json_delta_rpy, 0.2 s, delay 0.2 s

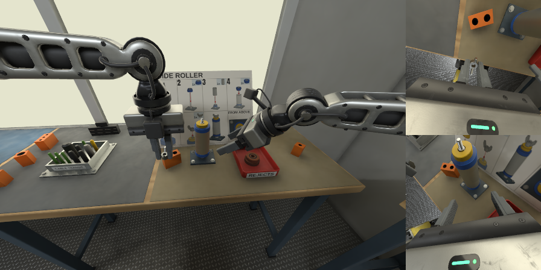R 458 -75 907, 35 62 -70, 87 -50 0, 78. L 386 98 928, 0 0 -100, 11 -99 0, 17. Base. Head 0 34. Camera 129 0 1158, 83 0 -56, 0 -100 0

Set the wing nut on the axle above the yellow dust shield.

{"right": {"position": {"x": -18.6, "y": -32.4, "z": 4.6}}, "left": {"position": {"x": 29.0, "y": -23.1, "z": 23.6}, "grip": 0.00}}
